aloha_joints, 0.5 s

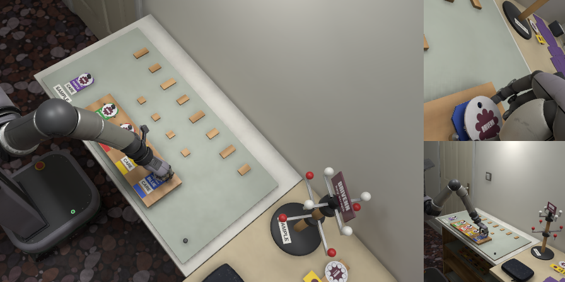R joints 159 26 -29 125 63 30 -44, 381 -432 55, 2 -3 -100, 42 -91 4, 34, tips 12 7 104, 13 71 105, 5 36 60, -8 34 54. Torso joints 706. Base. Camera 110 -797 1314, 35 25 -90, 76 -64 11
[2.777, 0.459, -0.501, 2.175, 1.105, 0.517, -0.770, 0.42, 0.012, 0.007, 0.104, 0.013, 0.071, 0.105, 0.005, 0.036, 0.060, -0.008, 0.034, 0.054, 0.706, 0.000, 0.000, 0.000]

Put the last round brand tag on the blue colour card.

[2.763, 0.483, -0.496, 2.171, 1.070, 0.532, -0.743, 0.39, 0.012, 0.008, 0.104, 0.013, 0.069, 0.105, 0.005, 0.036, 0.060, -0.008, 0.034, 0.054, 0.706, 0.000, 0.000, 0.000]
